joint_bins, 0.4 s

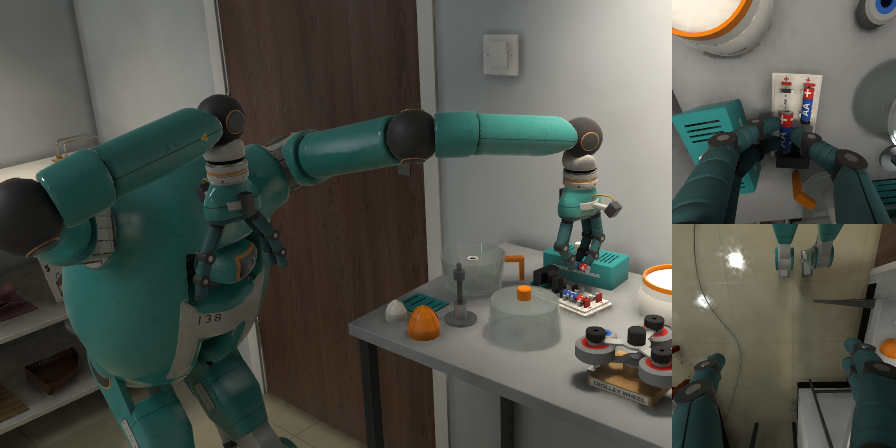R joints 131 68 -63 125 121 -99 1, 354 -117 209, 0 0 -100, 0 100 0, 126, tips 0 -75 146, 12 74 147, -12 74 147. L joints 133 27 123 61 -115 -81 23, 597 474 79, 0 0 -100, -23 -97 0, 8, tips 0 15 145, 12 -11 146, -12 -11 146. Torso joints 376. Base. Camera 1214 -751 643, -68 66 -33, 72 69 -8

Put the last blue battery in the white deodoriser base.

128 128 128 128 128 128 128 255 128 128 128 128 128 128 128 128 128 125 128 129 123 129 128 130 0 128 128 128 128 128 128 128 128 128 128 128 128 128
